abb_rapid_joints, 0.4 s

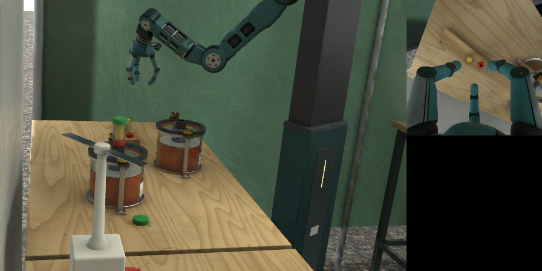R joints -39 34 89 -34 -98 -132, 507 260 225, 0 0 -100, -93 37 0, 57, tips 0 -37 152, 32 18 152, -32 18 152. Torso joints 833. Base. Camera -1148 1630 660, 66 -70 -28, -70 -71 9
MoveAbsJ [-38.5,34.0,88.6,-34.3,-98.0,-132.5], vmax, fine, tool0;
g_MoveTo 57.4;
Set_thumb [0.0,-37.4,152.5];
Set_index [31.7,18.3,152.2];
Set_middle [-32.0,18.5,152.4];
Set_torso [833.4];
Set_base [0.0,0.0,0.0];

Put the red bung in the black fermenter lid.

MoveAbsJ [-40.5,30.1,88.7,-27.4,-88.4,-141.3], vmax, fine, tool0;
Set_thumb [0.0,-37.8,151.9];
Set_index [31.8,18.1,152.8];
Set_middle [-32.0,18.9,152.2];
